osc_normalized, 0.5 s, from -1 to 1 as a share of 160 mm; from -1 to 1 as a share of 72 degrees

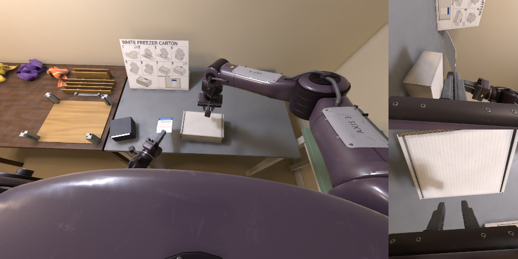R 572 -26 169, 21 0 -98, 0 100 0, 30. L 424 192 138, 92 -38 -7, 7 -1 100, 0. Base. Camera 118 8 808, 45 4 -89, 9 -100 0

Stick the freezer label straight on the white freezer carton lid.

[0.000, 0.000, 0.000, 0.000, 0.000, 0.000, 0.45, 0.208, -0.819, 0.019, -0.021, 0.033, -0.058, 1.00, 0.000, 0.000, 0.000]
